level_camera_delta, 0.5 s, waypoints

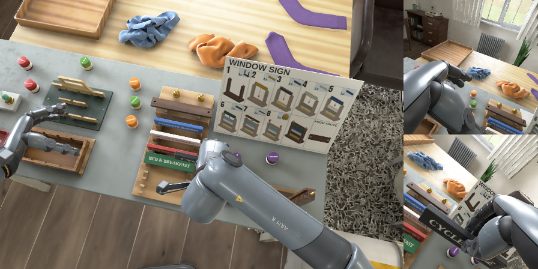R 18 733 212, 3 99 10, 22 -10 97, 7, tips 16 35 123, 25 58 124, 6 59 125, -13 42 57. L -312 637 259, 68 67 30, 42 -3 -91, 96, tips 17 13 122, 29 -106 123, 6 -107 125, -18 -107 121. Base. Camera 1858, 0 93 36, 100 0 0

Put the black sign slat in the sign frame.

R682508451497498500493t502517494i499493497m500493496r500499500 L500499500500500500500 B500500500
